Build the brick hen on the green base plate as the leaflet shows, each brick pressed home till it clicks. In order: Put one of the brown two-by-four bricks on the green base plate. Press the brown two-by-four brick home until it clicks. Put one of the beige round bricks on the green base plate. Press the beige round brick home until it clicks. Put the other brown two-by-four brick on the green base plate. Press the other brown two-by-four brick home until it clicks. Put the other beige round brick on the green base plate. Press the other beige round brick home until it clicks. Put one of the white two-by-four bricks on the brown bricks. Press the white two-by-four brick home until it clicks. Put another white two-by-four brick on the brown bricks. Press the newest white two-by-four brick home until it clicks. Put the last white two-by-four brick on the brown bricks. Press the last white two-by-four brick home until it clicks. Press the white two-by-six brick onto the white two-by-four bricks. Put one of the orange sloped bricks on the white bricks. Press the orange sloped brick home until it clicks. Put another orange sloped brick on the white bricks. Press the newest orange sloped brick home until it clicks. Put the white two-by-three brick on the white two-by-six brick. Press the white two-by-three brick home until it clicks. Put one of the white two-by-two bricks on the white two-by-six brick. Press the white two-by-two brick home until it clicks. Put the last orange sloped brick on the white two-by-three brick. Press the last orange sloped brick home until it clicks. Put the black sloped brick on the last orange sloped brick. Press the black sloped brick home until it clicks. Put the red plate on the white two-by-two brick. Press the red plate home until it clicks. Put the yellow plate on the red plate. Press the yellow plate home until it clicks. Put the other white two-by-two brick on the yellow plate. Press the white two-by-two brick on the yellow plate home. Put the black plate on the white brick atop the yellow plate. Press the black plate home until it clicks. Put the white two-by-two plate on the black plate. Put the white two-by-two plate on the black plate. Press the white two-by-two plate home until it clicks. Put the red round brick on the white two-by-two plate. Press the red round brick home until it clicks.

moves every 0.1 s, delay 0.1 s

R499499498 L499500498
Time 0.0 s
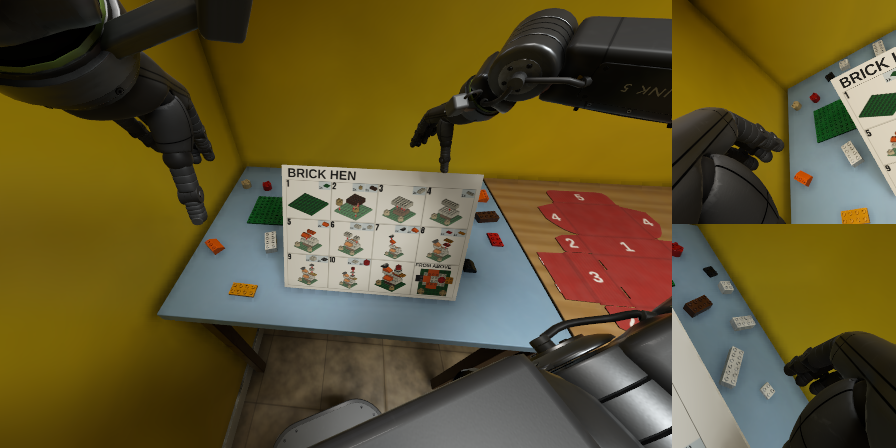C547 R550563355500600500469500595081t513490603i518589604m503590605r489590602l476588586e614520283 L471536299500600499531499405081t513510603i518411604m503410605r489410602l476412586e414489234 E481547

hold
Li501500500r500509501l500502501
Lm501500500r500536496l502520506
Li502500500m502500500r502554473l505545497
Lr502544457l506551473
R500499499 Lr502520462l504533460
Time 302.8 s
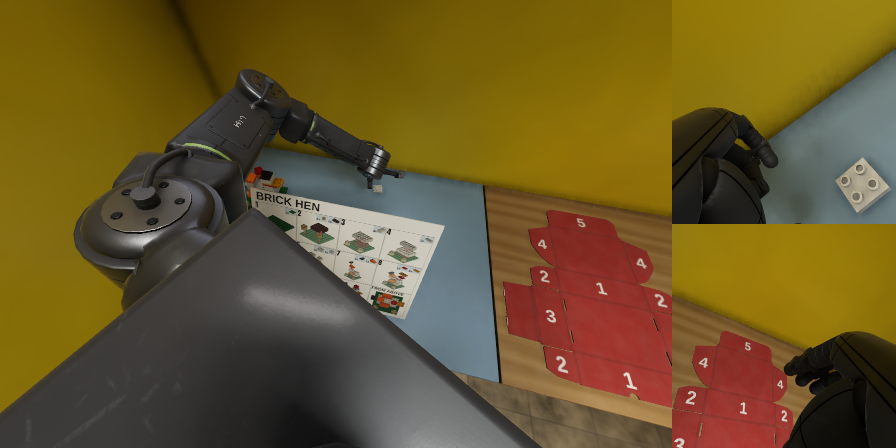C561 R633560258500600500566500575081t513490603i518589604m503590605r489590602l476588586e602517165 L537659378499600499492499400029t513489590i513432591m505463563r492466556l482468550e473572347 E540561

hold
hold
hold
hold
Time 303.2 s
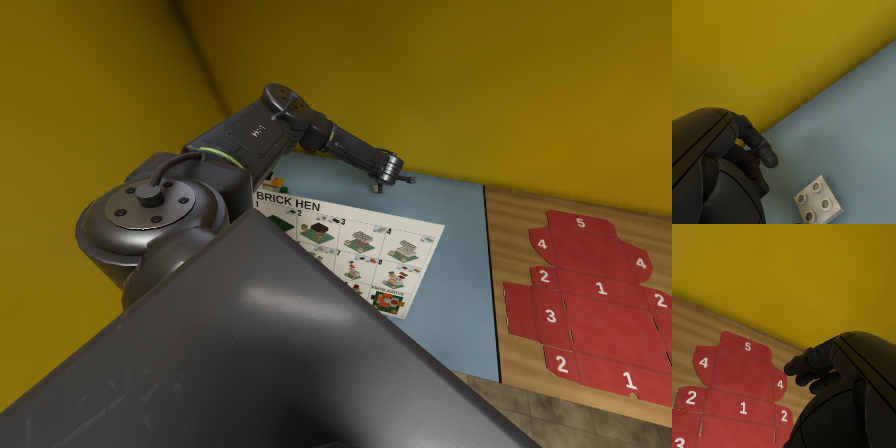C561 R633560258500600500566500575081t513490603i518589604m503590605r489590602l476588586e603517166 L542662378500600500494500400029t513489590i513432591m505463563r492466556l482468550e478574346 E540561

hold
L499509503
L499519505
L499526505
L499528503
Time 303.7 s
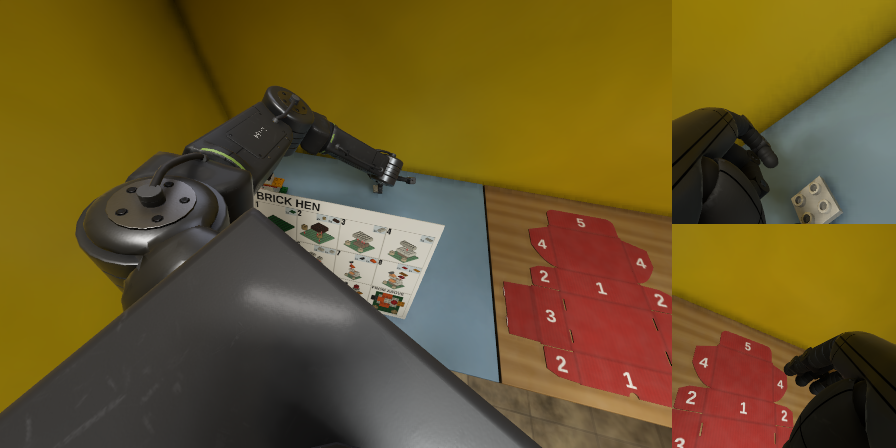C561 R633560258500600500566500575081t513490603i518589604m503590605r489590602l476588586e603517166 L542664379500600500494500400029t513489590i513432591m505463563r492466556l482468550e479576345 E540561

L499522501500500500500
L499516499
L498509499
hold
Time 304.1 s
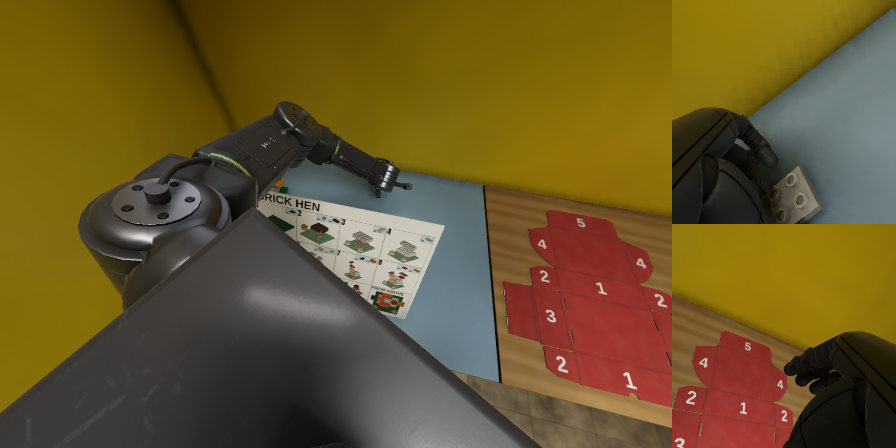C561 R633560258500600500566500575081t513490603i518589604m503590605r489590602l476588586e603517166 L542672379500600499494499400029t513489590i513432591m505463563r492466556l482468550e482581342 E540561

hold
hold
L499501500
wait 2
Li499500500
hold
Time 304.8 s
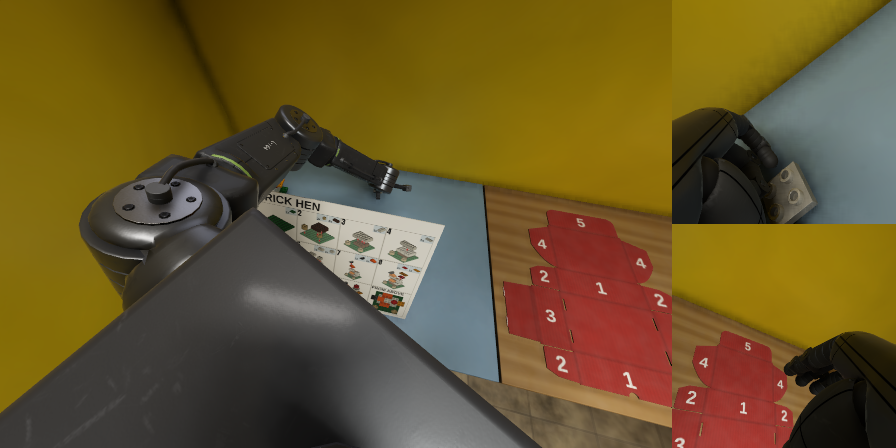C561 R633560258500600500566500575081t513490603i518589604m503590605r489590602l476588586e603517166 L542673380500600500494500400029t513489590i513432591m505463563r492466556l482468550e482582342 E540561

hold
Lt501495500i501505500
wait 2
Lt500497500i500504501
Li500504501
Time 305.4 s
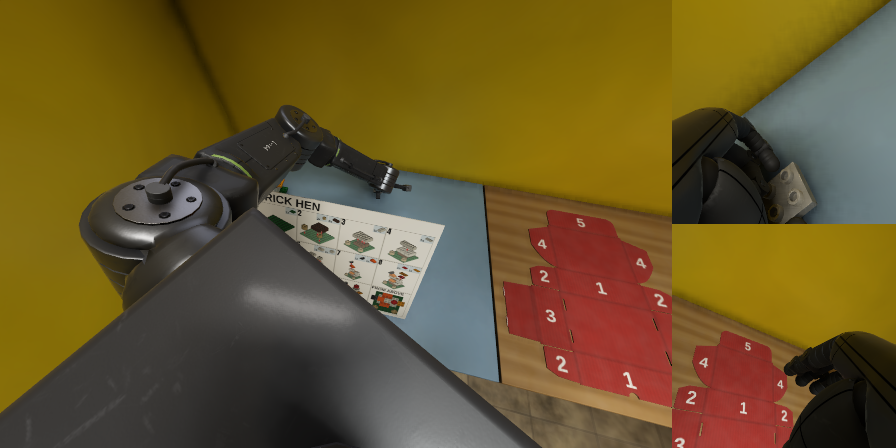C561 R633560258500600500566500575081t513490603i518589604m503590605r489590602l476588586e603517166 L542673380500600500494500400023t513485590i514436591m505463563r492466556l482468550e482582342 E540561

Li500504501
Lt501498500i501505500
Lt501497500i501505500
Lt500498500i500501500
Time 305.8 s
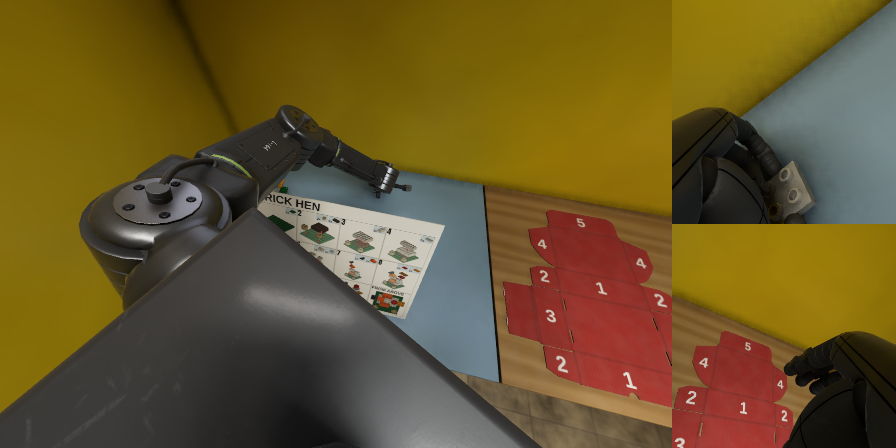C561 R633560258500600500566500575081t513490603i518589604m503590605r489590602l476588586e603517166 L542673380500600500494500400019t513483591i514440591m505463563r492466556l482468550e482582342 E540561

Li500502499m500500499r500500499l500499499
Lt500497499i500503499m500500497r500500497l501500498
hold
Lt501496499i501505499m500500497l501500498
Lt500496499m500500497r500500498l501500498
Lr500500498
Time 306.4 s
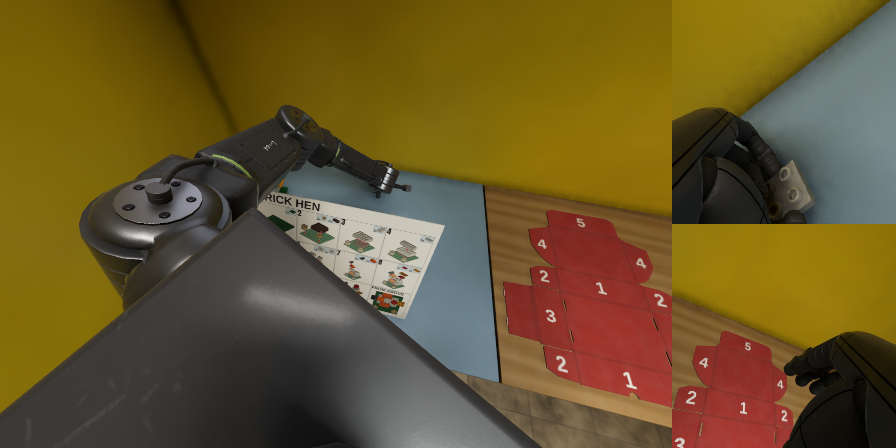C561 R633560258500600500566500575081t513490603i518589604m503590605r489590602l476588586e603517166 L542673379500600500494500400017t514481590i514441591m505463560r492466553l483467548e482582342 E540561

Lm500500497r500500498l500500498
hold
Lm500500498r500500498l500500498
hold
L499498499
L499495499e502495502
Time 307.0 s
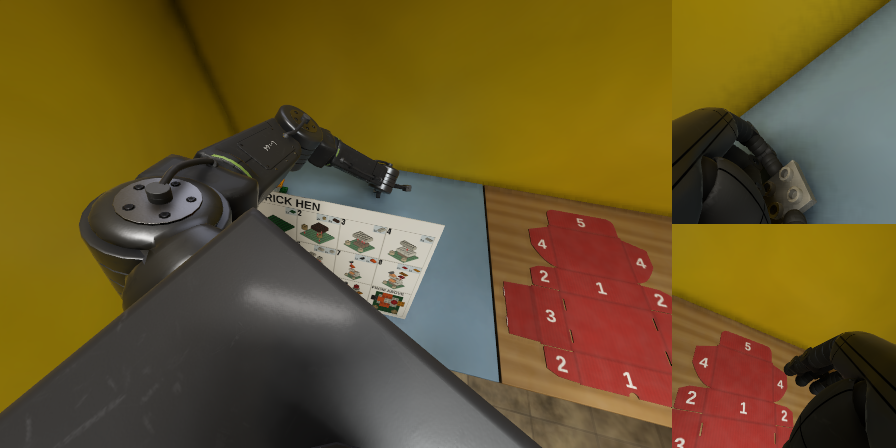C561 R633560258500600500566500575081t513490603i518589604m503590605r489590602l476588586e603517166 L542673379500600500494500400017t514481591i514441591m505463555r492466550l482467545e482582342 E540561

L499491499
L499488500
L499485500m500499499r500499499l500499500
L499482500
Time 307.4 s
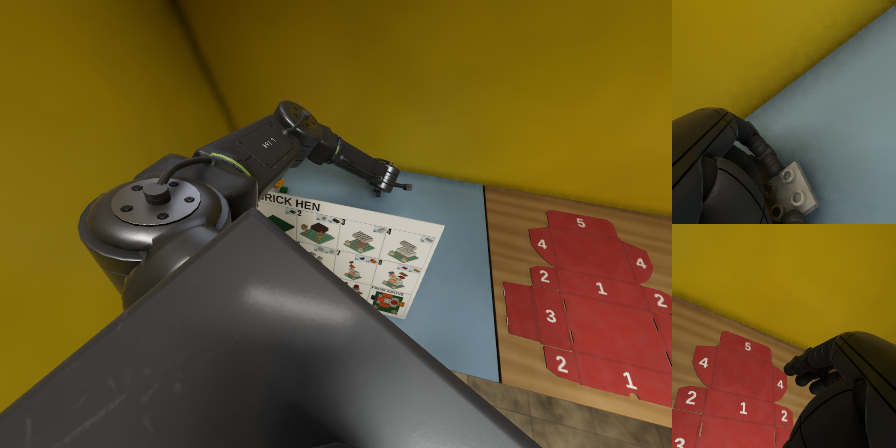C561 R633560258500600500566500575081t513490603i518589604m503590605r489590602l476588586e603517166 L542671379500600500494500400017t514481591i514441591m505463555r492466550l482467545e481579343 E540561

L499483500
hold
L499494499
Lr499499499l500499499
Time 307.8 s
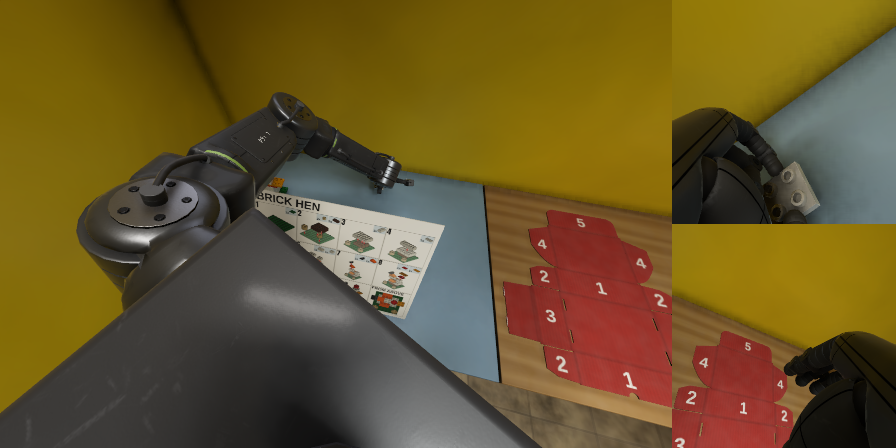C561 R633560258500600500566500575081t513490603i518589604m503590605r489590602l476588586e603517166 L542667379500600500494500400017t514481591i514441591m505462554r492466549l482466544e480577344 E540561

hold
hold
hold
L479488499500501499500
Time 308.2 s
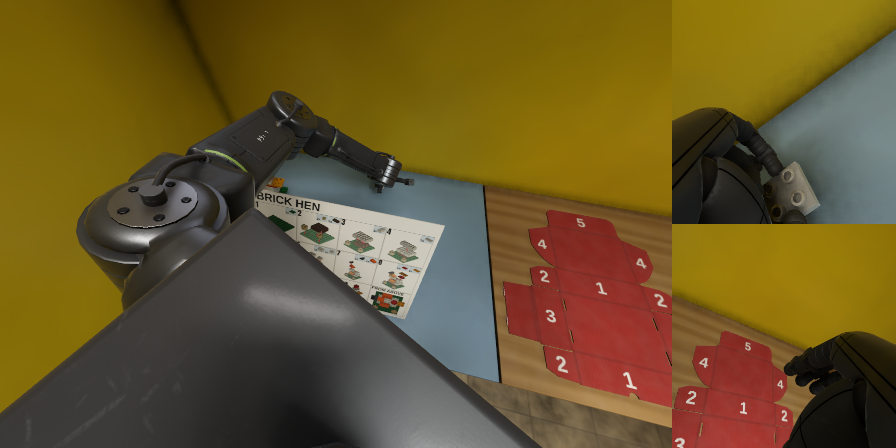C561 R633560258500600500566500575081t513490603i518589604m503590605r489590602l476588586e603517166 L542666379500600499494499400017t514481591i514441591m505462554r491465548l482465544e480577344 E540561

L460477498500502499500
L443468497500503498500e437471512
L436465496500504498500e429469507
L434464496499504498500e428469501
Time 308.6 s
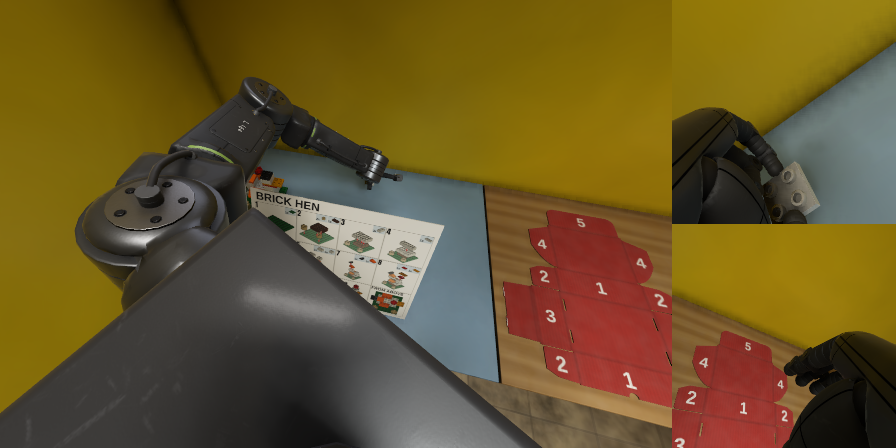C561 R633560258500600500566500575081t513490603i518589604m503590605r489590602l476588586e603517165 L530660379501600500492500400017t514481591i514441591m505462554r491465548l482465544e469572347 E540561

L434464495499504498500e427471494
L435464495499504498500
L435464494499504498500
L434465494499504498500
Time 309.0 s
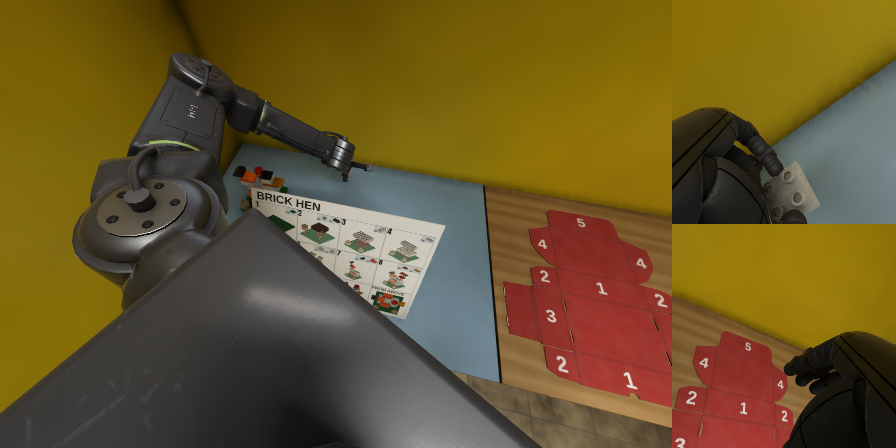C561 R633560258500600500566500575081t513490603i518589604m503590605r489590602l476588586e603517166 L508646378504600499487500401017t514481591i514441591m505462554r491465548l482465544e440561345 E540561

L433467494499503498500
L432469494499503498500
L431472493499503498500
L431475492498503499500
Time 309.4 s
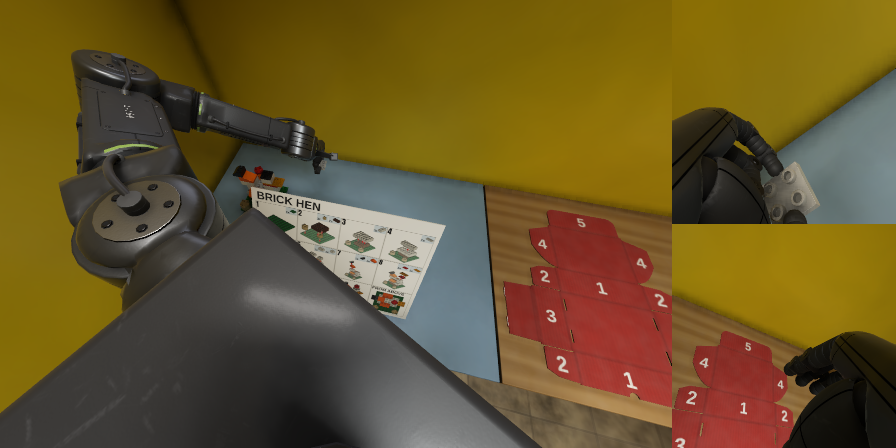C561 R633560258500600500566500575081t513490603i518589604m503590605r489590602l476588586e603517166 L487637377506600498483499401017t514481591i514441591m505462554r491465548l482465544e418555333 E540561

L430480491497503499500
L430486489495503500500
L430493488495502500500
L436497488494502501500e473491455
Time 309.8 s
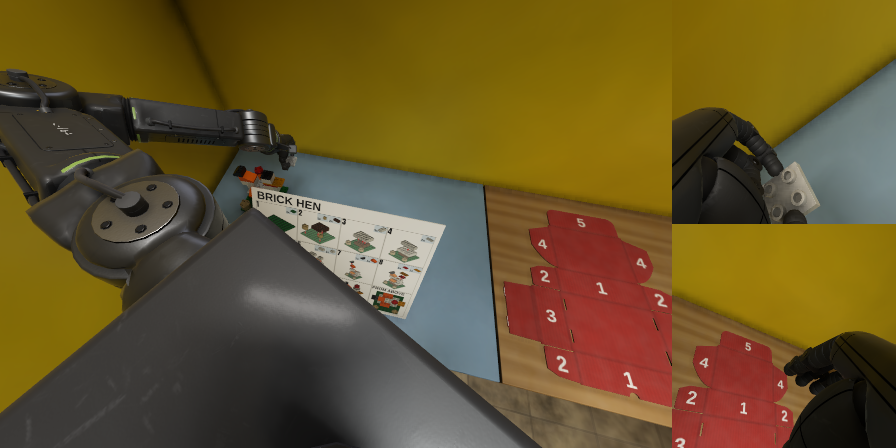C561 R633560258500600500566500575081t513490603i518589604m503590605r489590602l476588586e603517166 L468632375507600495480496402017t514481591i514441591m505462554r491465548l482465544e405553320 E540561

L445501490494501501500e481494466
L464510493494501501500
L480519496495501501500
L492523498
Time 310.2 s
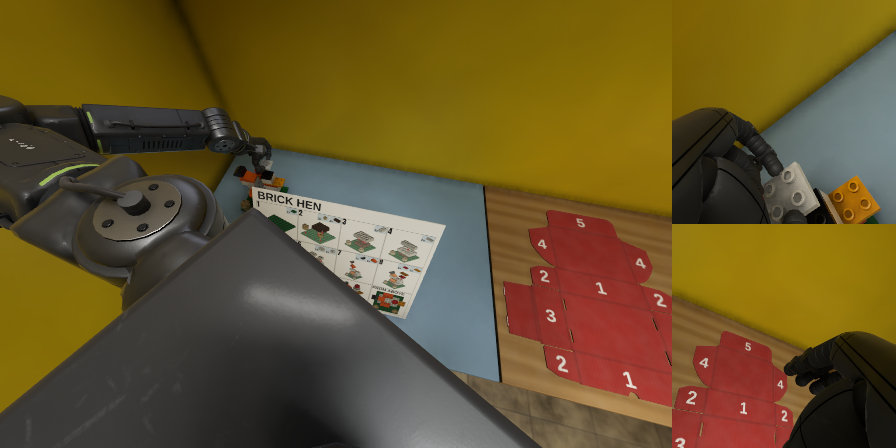C561 R633560258500600500566500575081t513490603i518589604m503590605r489590602l476588586e604517166 L452634372506599488479489403017t514481591i514441591m505462554r491465548l482465544e398551309 E540561

L498521499498500501500
L500514499
hold
hold
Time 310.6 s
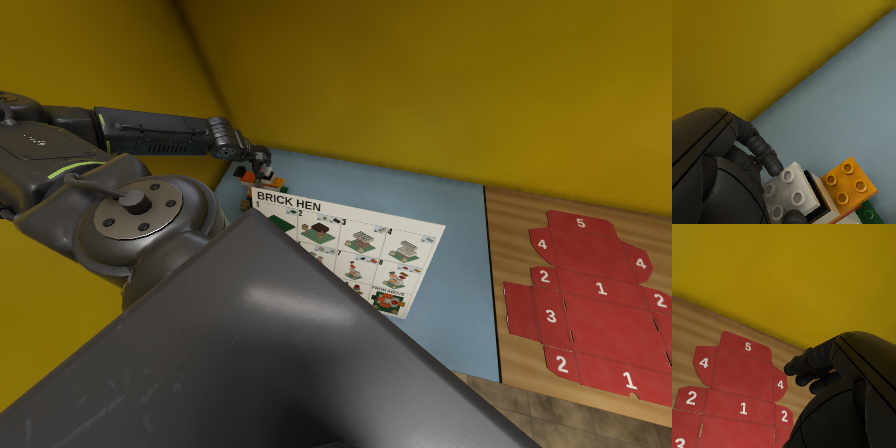C561 R633560258500600500566500575081t513490603i518589604m503590605r489590602l476588586e603517166 L451640372505599486479487403017t514481591i514441591m505462554r491465548l482465544e399552311 E540561

hold
hold
hold
L500500500
L500501500501500500500
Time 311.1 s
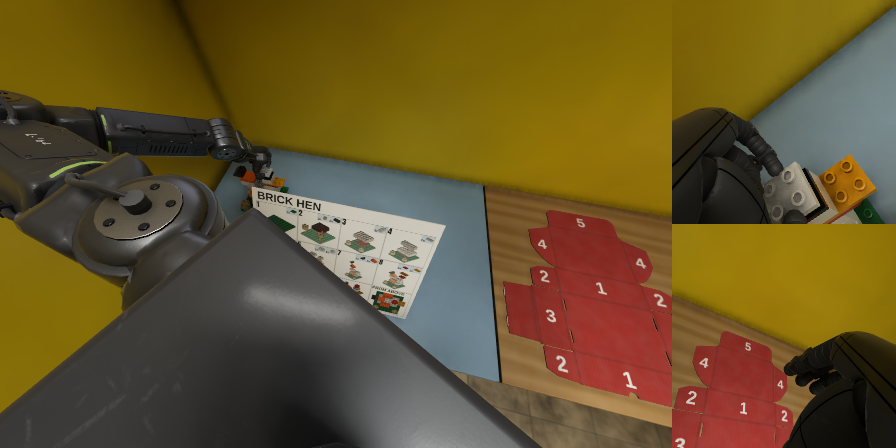C561 R633560258500600500566500575081t513490603i518589604m503590605r489590602l476588586e603517166 L451640372505599486479487403017t514481591i514441591m505462554r491465548l482465544e399552311 E540561

hold
L499501499
L499503499
L500505499
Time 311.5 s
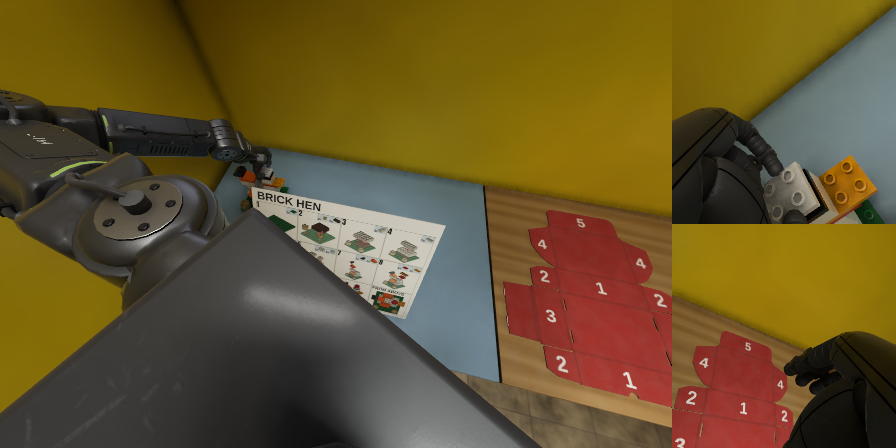C561 R633560258500600500566500575081t513490603i518589604m503590605r489590602l476588586e603517166 L451640372505599486479488403017t514481591i514441591m505462554r491465548l482465544e400552312 E540561

L500505499
hold
hold
hold
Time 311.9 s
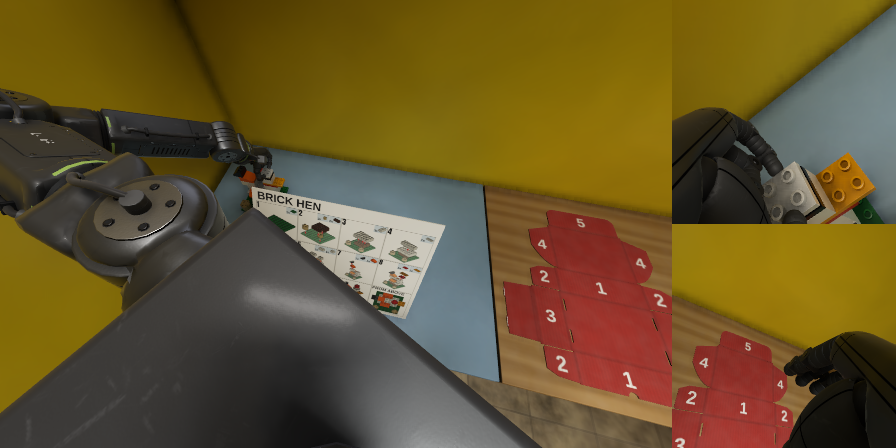C561 R633560258500600500566500575081t513490603i518589604m503590605r489590602l476588586e603517166 L451642372505599487479488403017t514481591i514441591m505462554r491465548l482465544e400552313 E540561

hold
L499500499t500498499i500502500
L499499499t500500501i500501500
Lt500501500i500499500
L499495499t500502500i500498500
L499480499t500503500i500497500
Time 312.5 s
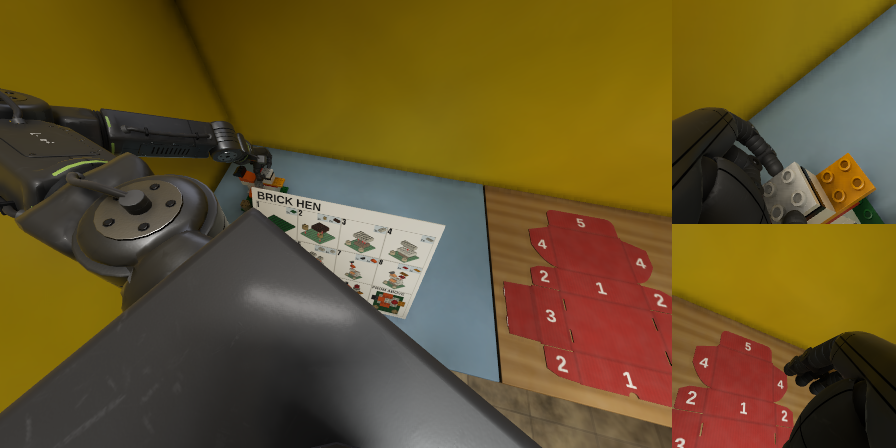C561 R633560258500600500566500575081t513490603i518589604m503590605r489590602l476588586e603517166 L451641372505599486479488403019t514482591i514440591m505462554r491465548l482465544e400552312 E540561

L500466501501500500500t500504500i500497500
L502469510504501501500t498508501i499492500m500501504r500501503l500500502
L505481521507501503500t499512506i499487506m500501506l500501503
L508494530510501504500t500514510i499484512m500501506
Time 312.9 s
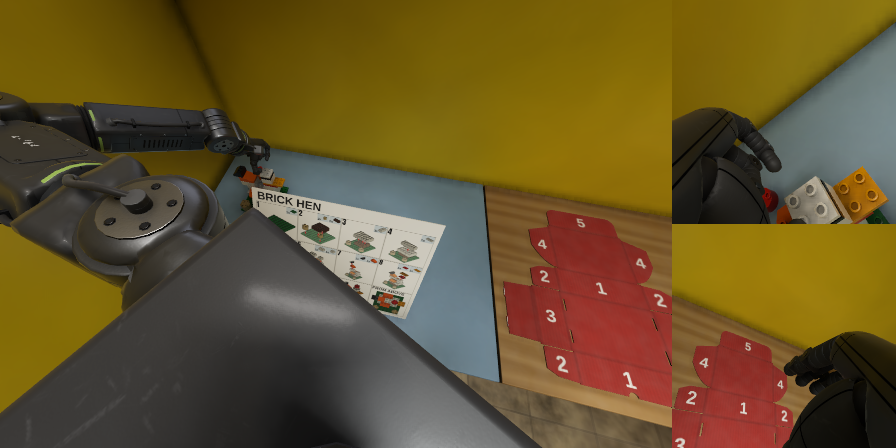C561 R633560258500600500566500575081t513490603i518589604m503590605r489590602l476588586e604517166 L452633375504599490479491403031t512490593i513432593m505463558r491466550l482466545e399551310 E540561

L508502533511500504500t500514511i499486512m500500504r500500502l501502503
L505507525t502510508i500493507l501501503
L503510513t501505504i500496502r500500502
L501515504t500501501m500500501
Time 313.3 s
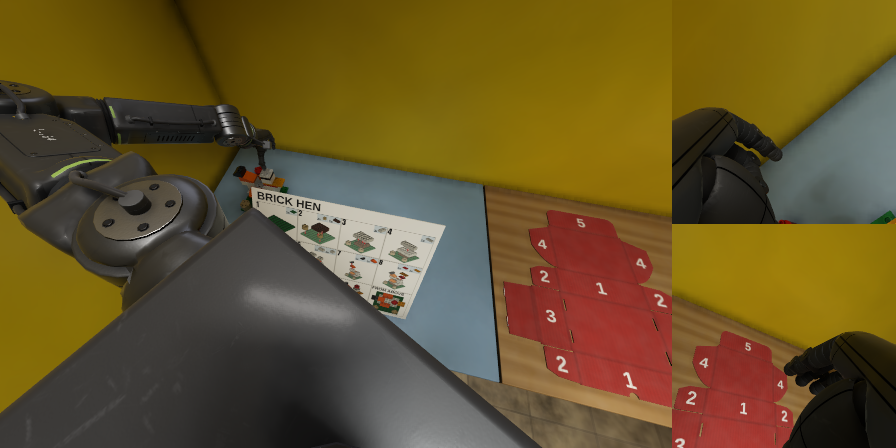C561 R633560258500600500566500575081t513490603i518589604m503590605r489590602l476588586e603517166 L454635384500600498479498402053t514505604i513417605m505463562r491466552l482467549e402552315 E540561

L500519499t499500500i500499500r500500502l500500501
L499519499l500500501
L499515499r500500502
L499512499
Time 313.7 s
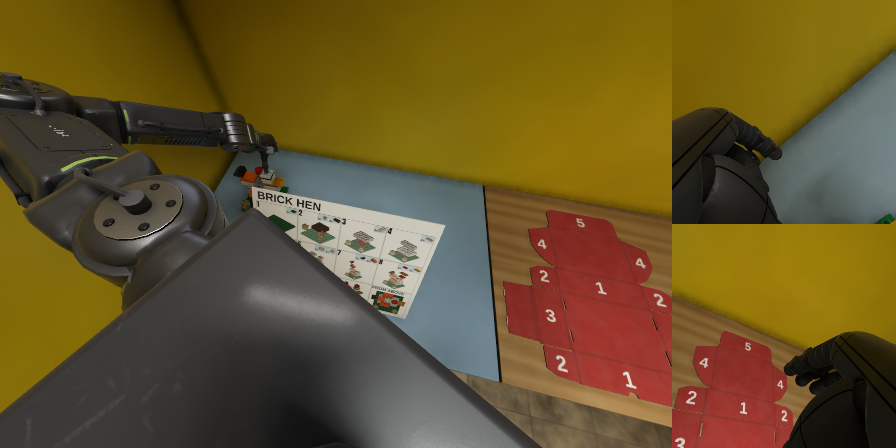C561 R633560258500600500566500575081t513490603i518589604m503590605r489590602l476588586e603517167 L454639385500600499479499402056t511508604i513416605m505463562r491466555l482467550e404553319 E540561

L498507498
L496488499502500500500t503496501
L495469497t504495502e486499478
L493464484t504496502
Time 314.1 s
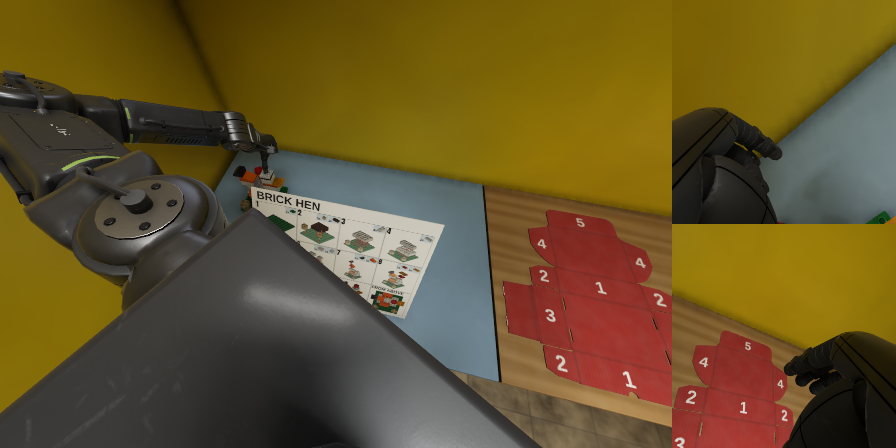C561 R633560258500600500566500575081t513490603i518589604m503590605r489590602l476588586e603517166 L454636384500600498479498402054t512506604i513416605m505463562r491466555l482467550e403552317 E540561

L493470469t501499500
L494484469
L497492479
Lt499500500
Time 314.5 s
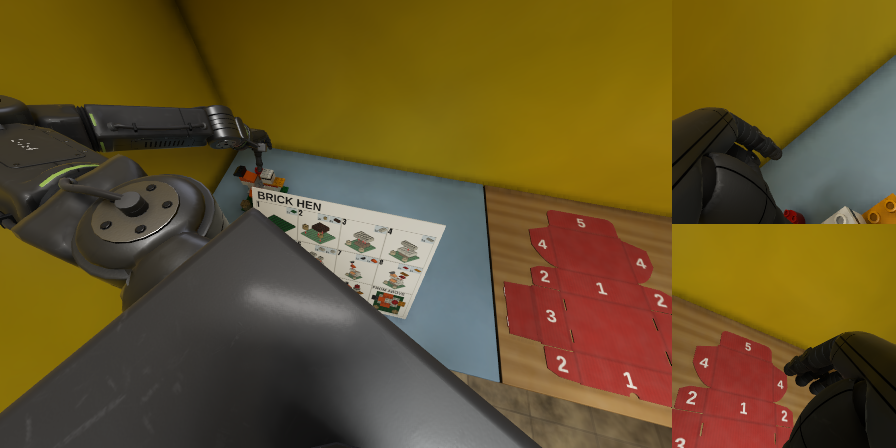C561 R633560258500600500566500575081t513490603i518589604m503590605r489590602l476588586e604517167 L452629377500600500479500402053t513505604i513416605m505463562r491466555l482467550e398551308 E540561

hold
hold
hold
L499499499
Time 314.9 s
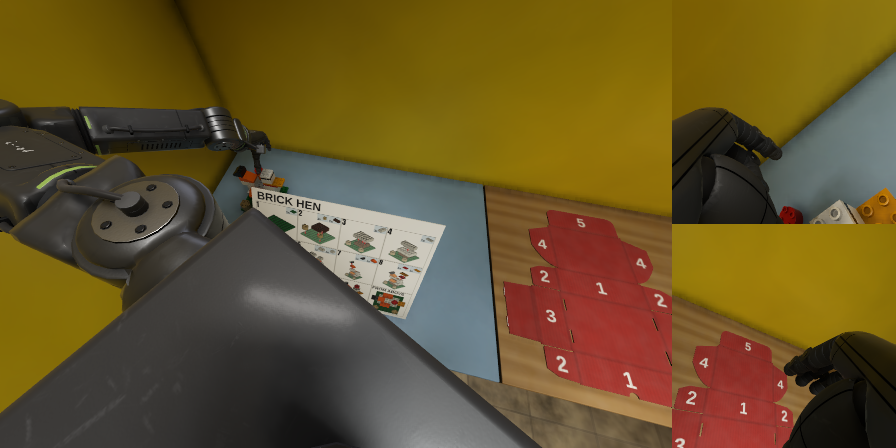C561 R633560258500600500566500575081t513490603i518589604m503590605r489590602l476588586e603517166 L452629376500600500479500402053t512505605i513416605m505463562r491466555l482467550e397551307 E540561

hold
Lt500501500m500500501
Lt500502500i502499500m500500510
Lt500503499i505497499m499489528
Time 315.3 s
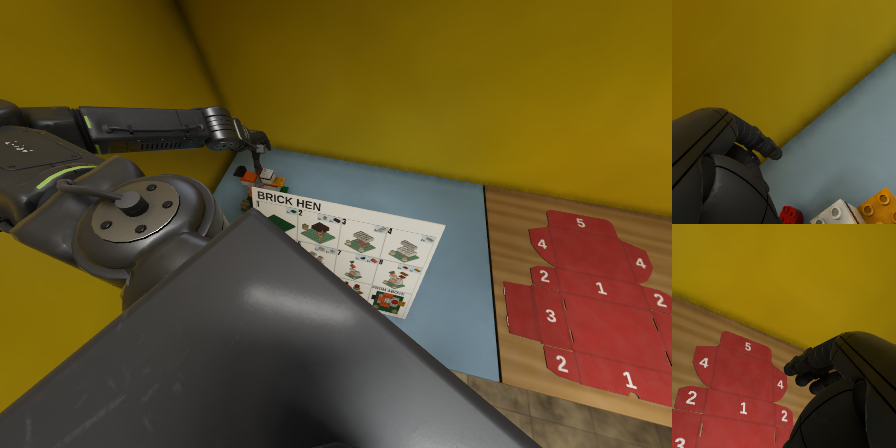C561 R633560258500600500566500575081t513490603i518589604m503590605r489590602l476588586e603517166 L452629376500600500479500402054t512506605i513416605m505464565r491466555l482467550e397551307 E540561

Lt500504499i506496499m499463539
Li505496499m500451531
Lm501460514
Lm501478502
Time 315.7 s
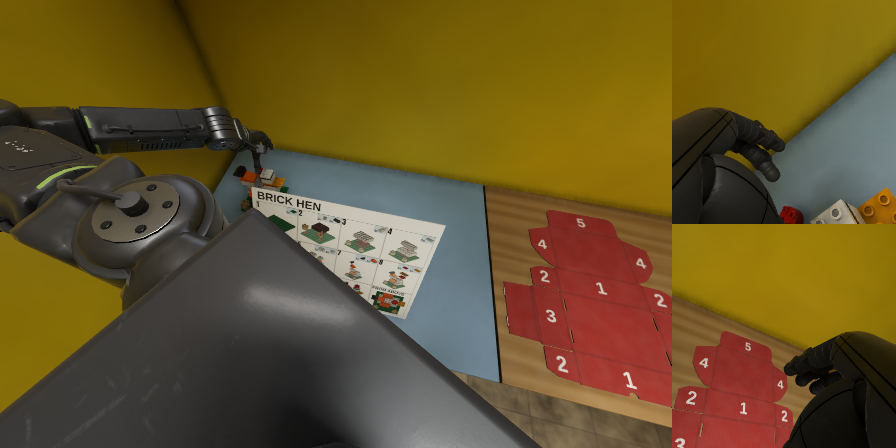C561 R633560258500600500566500575081t513490603i518589604m503590605r489590602l476588586e603517166 L452629376500600500479500402081t512510603i519411604m505419606r491466555l482467550e397551307 E540561

hold
hold
L493500516500487500500t500495501i500509501m500507500
L486500533500475500500t500490501i500515501m500512500
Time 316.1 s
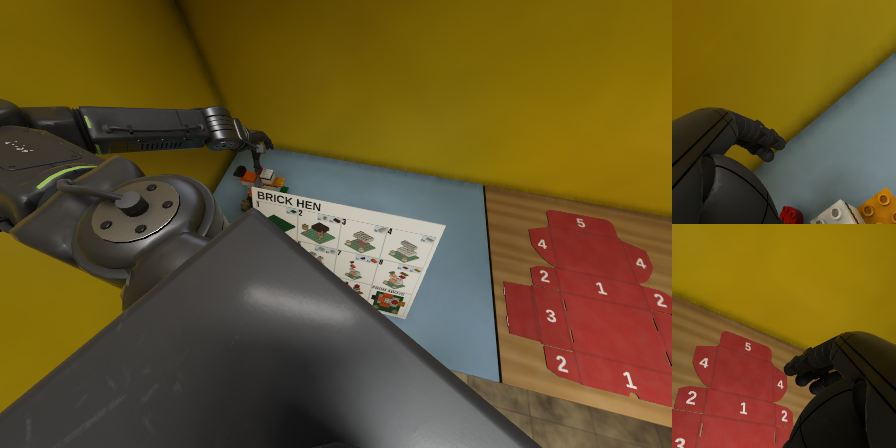C561 R633560258500600500566500575081t513490603i518589604m503590605r489590602l476588586e603517166 L451629377500600499481499402081t512509604i520413605m505413605r491466555l482467550e397551308 E540561

L481501546500464500500t500487501i500514501m500511500
L479502551500460501500t500488500i500511500m500512500
L479507549501458501500t500490500i500505500m500505500
L478512543501457501500t500495500i500503500m500505500
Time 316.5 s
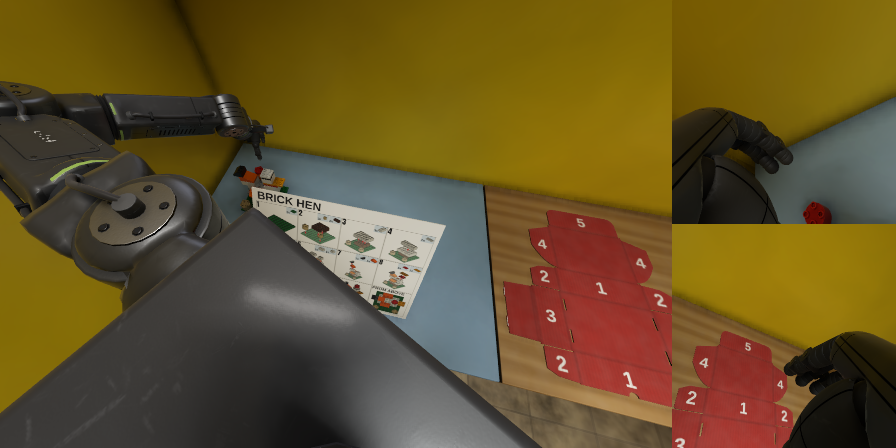C561 R633560258500600500566500575081t513490603i518589604m503590605r489590602l476588586e603517166 L446630392500600498521498402054t512494605i520429605m505427605r491466555l482467550e404553318 E540561

L478523534501457501500t500497500i500502500
L477533524501457501500t500493500i500504500m500504499r500500498l500500499
L478546512501458501500t500499500i500501500m500501500r500501500l501500500
L478555503501459501500i500499500m500501500
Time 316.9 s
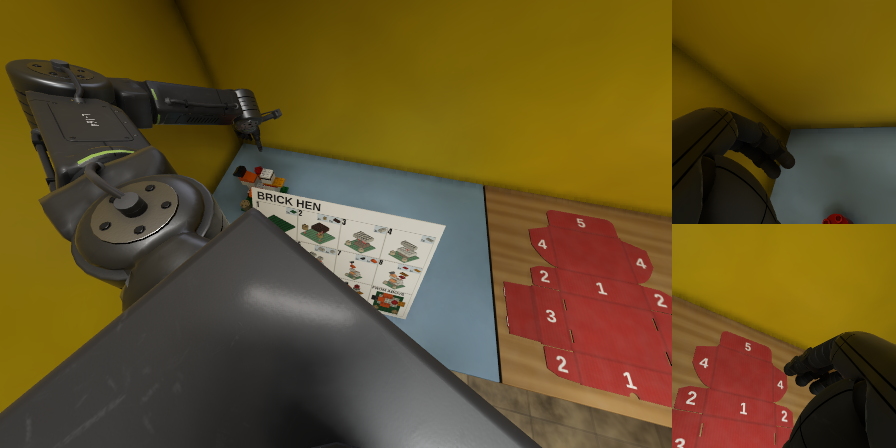C561 R633560258500600500566500575081t513490603i518589604m503590605r489590602l476588586e603517166 L440637401501600499557498418046t512489605i520432605m505430605r491466554l482467549e412554328 E540561

L480556496501463501500r500500501l500500501e543518532
L483550494501469501500
L488533495501479501500
hold
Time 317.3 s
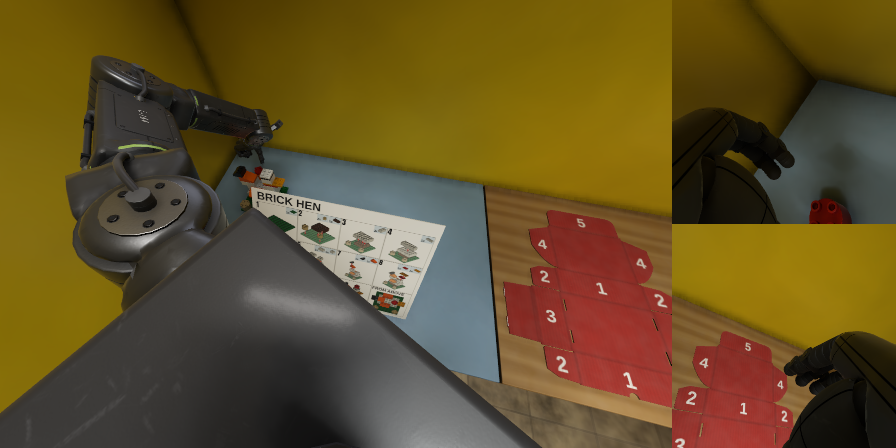C561 R633560258500600500566500575081t513490603i518589604m503590605r489590602l476588586e603517165 L433656400500600499586499448048t512491605i520430605m505430605r491466555l482467550e427560338 E540561

hold
hold
hold
hold
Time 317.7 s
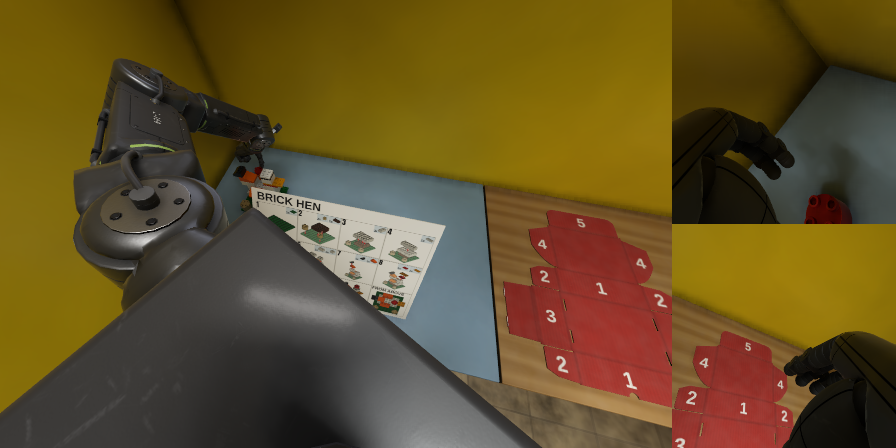C561 R633560258500600500566500575081t513490603i518589604m503590605r489590602l476588586e603517166 L433657400500600500588500452048t512491605i520430605m505430605r491466555l482467550e428561339 E540561

L501509499t500497500i500503500m500503500
L501519498t500495500i500505500m500505500
L501526497
L501527497500499500500t500496500i500505500m500505500
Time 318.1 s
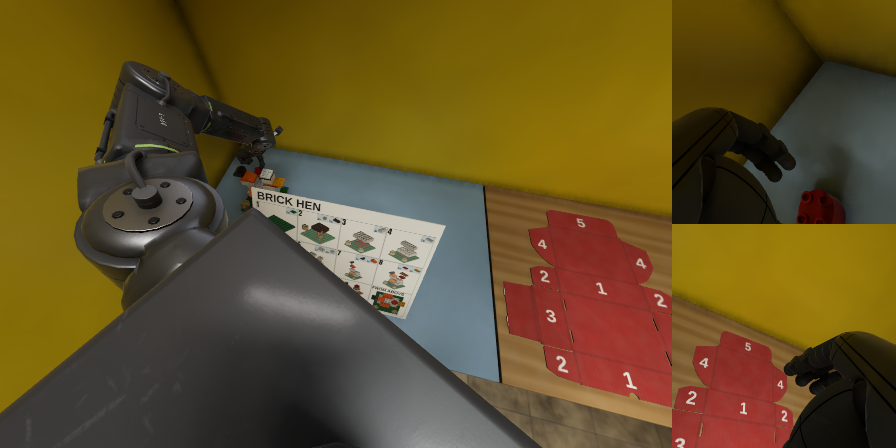C561 R633560258500600500566500575081t513490603i518589604m503590605r489590602l476588586e603517166 L433662400500600500588500452040t512487605i520434605m505434605r491466555l482467550e431564340 E540561

L501522498t500496500i500505500m500505500e512518502
L501516498t500496500i500505500m500505500
L499509498t500496500i500505500m500505500
Lt500495500i500505500m500505500
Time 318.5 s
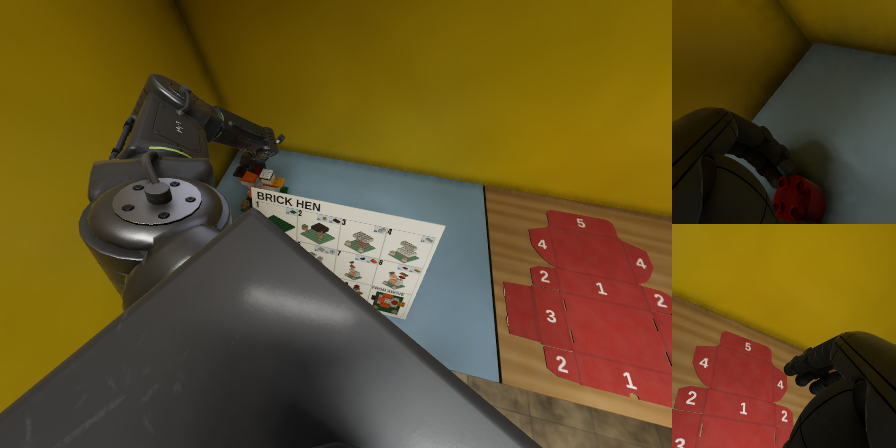C561 R633560258500600500566500575081t513490603i518589604m503590605r489590602l476588586e603517166 L433668399500600499588500452030t513483605i520440605m505440605r491466555l482467550e434568341 E540561

Lt500495500i500505500m500505500
Lt500499500i500501500m501500500
Lt500495499i500502499m500502499l501500499
Lt501490497i499505498m500504498r500500498l501500498
Lt501487497i499506499m500506498
Li499506499r500500497l501500498
Ll501500498
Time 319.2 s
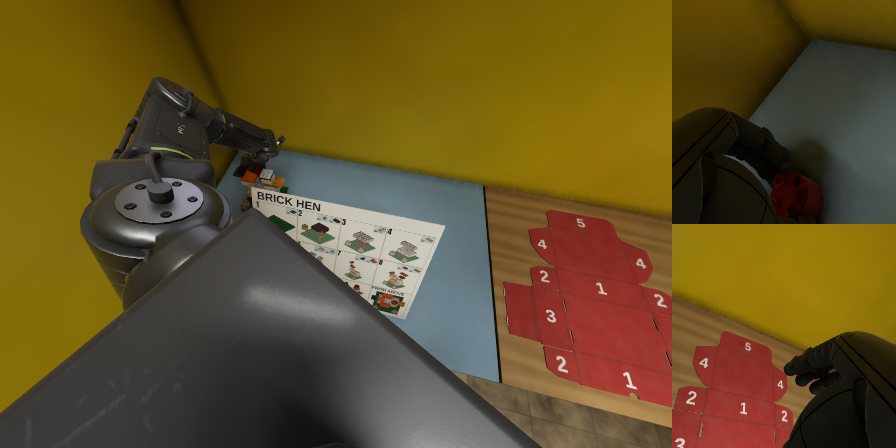C561 R633560258500600500566500575081t513490603i518589604m503590605r489590602l476588586e603517166 L433669399500600500588500452026t513481604i520442605m505443605r491466553l482467548e434569341 E540561

Li499507498r500500498
L500497499r500500498l500500498
L500485499
L501469500500501500500r500500498l500500498
L505453500500505500500
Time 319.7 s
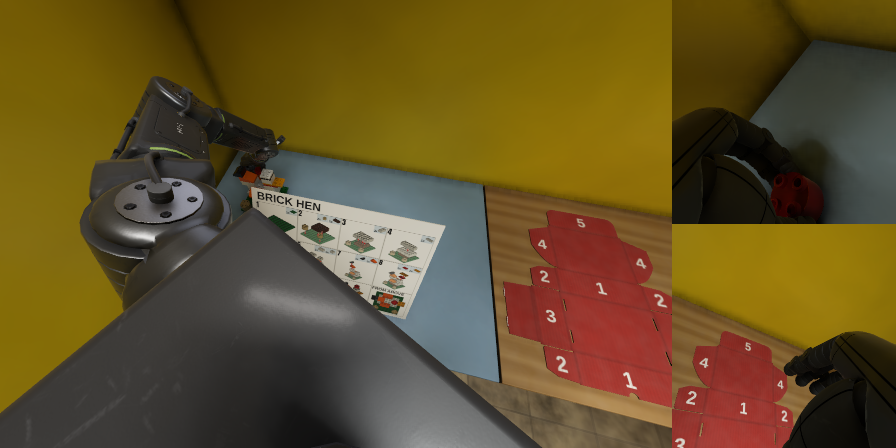C561 R633560258500600500566500575081t513490603i518589604m503590605r489590602l476588586e603517166 L433667399500600500588500452026t513481604i520442605m505443605r492466551l482467546e432566340 E540561

L509442500500510500500r500500498l500499498
L513436500500514500500
L515434499500517500500
L518434495500518500500i500506499r500499499l500499499
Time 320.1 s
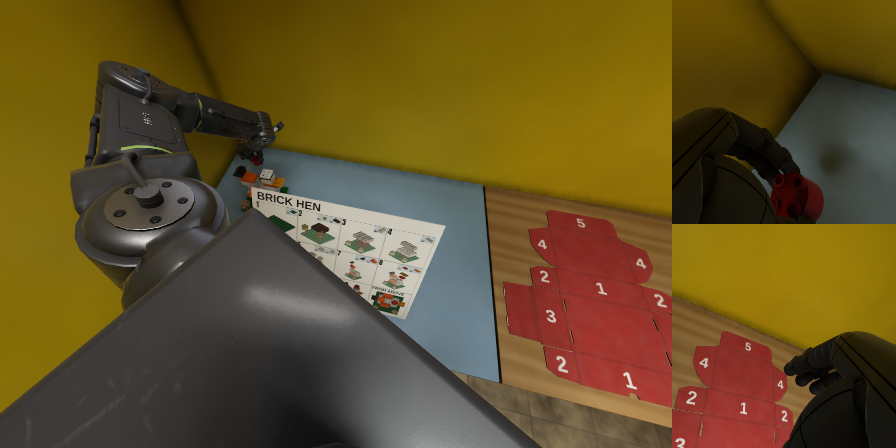C561 R633560258500600500566500575081t513490603i518589604m503590605r489590602l476588586e603517166 L436649400500600500583500444026t513481604i520442605m505443605r492466549l482466544e421558335 E540561

L520436489500519500500
L522445475500520500500
L523457461500521500500
L523473448500520500500r500499499e471495466
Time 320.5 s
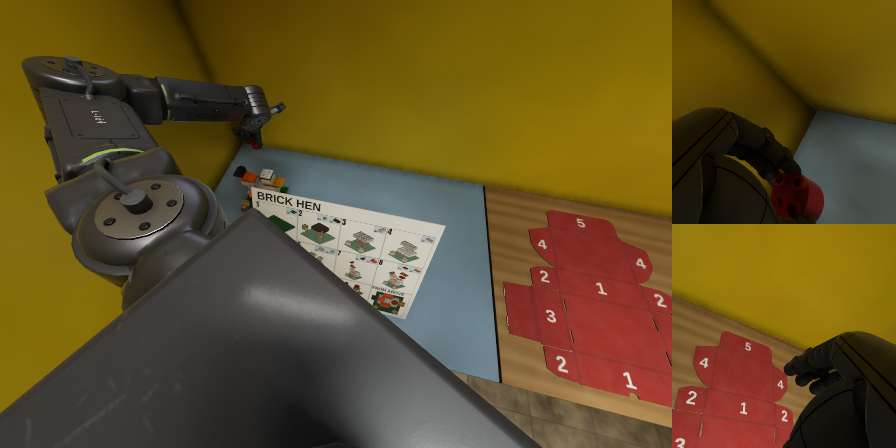C561 R633560258500600500566500575081t513490603i518589604m503590605r489590602l476588586e603517166 L442631396500600500569500428026t513481604i521442605m505443605r492466548l482465543e411553326 E540561

L522486441500519499500e475498468
L520496442500516499500e479499472
L517502449500513499500e485500478
L512511464500509499500
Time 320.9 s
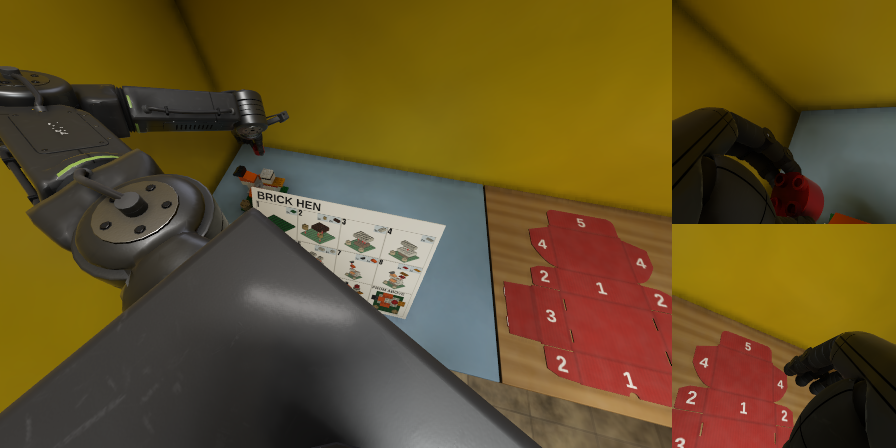C561 R633560258500600500566500575081t513490603i518589604m503590605r489590602l476588586e603517166 L448626381500600500556500417026t513481604i521442605m505443605r492465547l482465543e405553319 E540561

L507520479
L502524491
L500522496
L500514498
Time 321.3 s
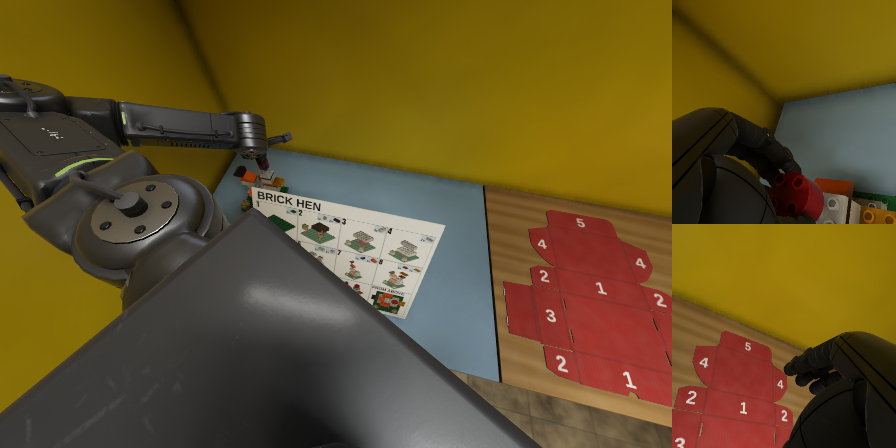C561 R633560258500600500566500575081t513490603i518589604m503590605r489590602l476588586e603517166 L451631372500600500549500413026t513481604i521442605m505443605r492465547l482465543e403553318 E540561

hold
Lt502488497r499499500l500499500
hold
hold
